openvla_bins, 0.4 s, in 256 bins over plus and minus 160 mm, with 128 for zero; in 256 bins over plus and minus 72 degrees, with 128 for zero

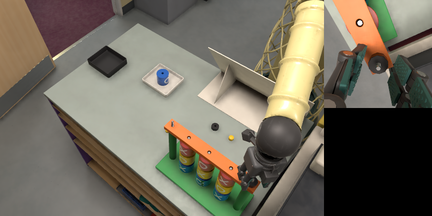R 249 191 790, 4 57 82, 99 -13 5, 46. Camera 1045, -3 -57 -82

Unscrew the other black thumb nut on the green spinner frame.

129 133 135 128 128 128 104
